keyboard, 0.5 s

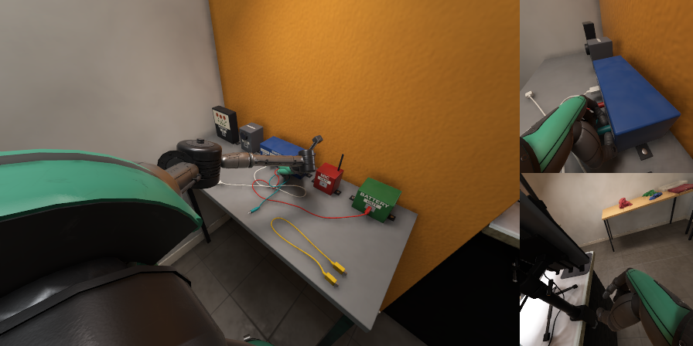R 696 312 66, 62 63 47, 50 15 -86, 10, tips 15 29 124, 15 65 125, 7 44 74, -10 40 66, -21 39 60. L 126 521 628, 32 87 36, 76 -1 -65, 7, tips 18 -29 106, 18 -59 108, 7 -45 62, -10 -43 56, -22 -42 51. Base. Head 43 38. Camera 552, -2 64 77, 100 3 0

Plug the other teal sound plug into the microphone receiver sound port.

L> a3 r8 s3 z4 thumb -1 -3 0 index 0 -3 -1 middle 0 0 9 ring 0 2 8 little 1 1 7
